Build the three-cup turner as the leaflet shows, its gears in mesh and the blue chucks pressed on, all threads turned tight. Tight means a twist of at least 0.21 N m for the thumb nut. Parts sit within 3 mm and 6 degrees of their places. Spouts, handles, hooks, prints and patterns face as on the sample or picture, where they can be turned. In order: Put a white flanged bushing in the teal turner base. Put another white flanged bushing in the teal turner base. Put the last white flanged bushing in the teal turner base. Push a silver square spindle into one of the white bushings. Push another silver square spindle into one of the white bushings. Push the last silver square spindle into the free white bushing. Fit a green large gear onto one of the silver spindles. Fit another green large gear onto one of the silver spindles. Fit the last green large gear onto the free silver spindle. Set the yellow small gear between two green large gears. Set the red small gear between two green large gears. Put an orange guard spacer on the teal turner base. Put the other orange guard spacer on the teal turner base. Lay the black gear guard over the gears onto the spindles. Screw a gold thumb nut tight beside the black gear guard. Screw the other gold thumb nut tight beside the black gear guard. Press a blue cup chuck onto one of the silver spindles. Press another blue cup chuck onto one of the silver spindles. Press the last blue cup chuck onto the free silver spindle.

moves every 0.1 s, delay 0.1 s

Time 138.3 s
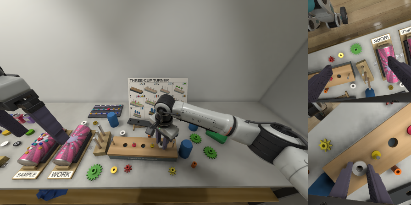C538 R510625322500600501432499573033e577562287 L422564293500600500401500516128e366531256 E510538

R500507500
R500509500
R500511500
R500512500
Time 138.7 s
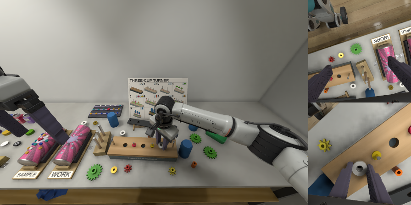C538 R510627322500600501432499573033e577562287 L422564293500600500401500516128e366531256 E510538

R500512500
R500511500
R500514500
R500515500
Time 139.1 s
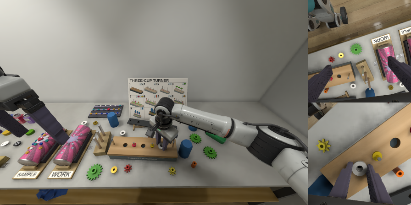C538 R510629322500600501432499573033e576563287 L422564293500600500401500516128e366531256 E510538

R500516500
hold
R500516500499500500500
hold
hold
